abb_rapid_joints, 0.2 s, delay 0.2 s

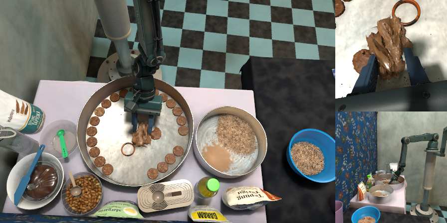R joints -29 93 88 22 -30 -140, 473 155 520, 57 -5 -82, -9 -100 -1, 39. Camera 708 235 1262, -38 0 -93, -5 100 2
MoveAbsJ [-28.8,93.5,88.3,21.6,-30.4,-139.7], vmax, fine, tool0;
g_MoveTo 38.9;

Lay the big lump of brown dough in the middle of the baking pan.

MoveAbsJ [-27.3,94.0,90.7,22.6,-34.1,-139.5], vmax, fine, tool0;
g_MoveTo 38.5;
